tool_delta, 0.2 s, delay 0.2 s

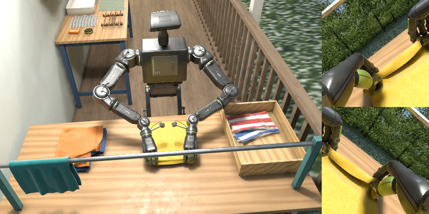R -69 1282 999, 15 88 -45, 20 -47 -86, 0, tips 18 44 122, 21 60 126, 4 56 126, -13 50 122, -28 52 109. L 100 1283 1009, -11 88 -46, 10 47 88, 0, tips 15 -39 124, 22 -56 127, 1 -53 126, -12 -47 122, -27 -49 109. Base. Camera 2119, -2 66 75, 100 3 0

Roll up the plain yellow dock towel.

R501491497481497500501t503531482i499475490m500489494r500500500l501501500 L500510497518497501499t505462479i497527487m503513493r500500500l500499500
